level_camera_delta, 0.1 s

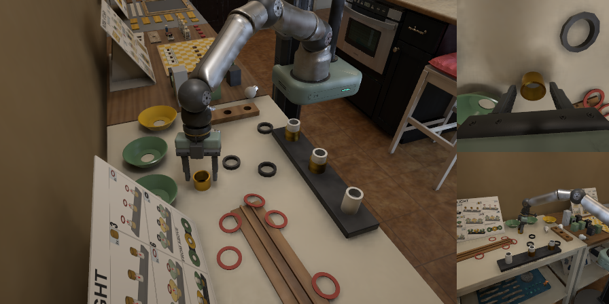R -93 570 567, -1 98 -21, 100 0 -4, 63. Base. Camera 1424, -2 65 76, 100 3 0

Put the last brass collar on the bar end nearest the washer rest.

R500500500500501500476
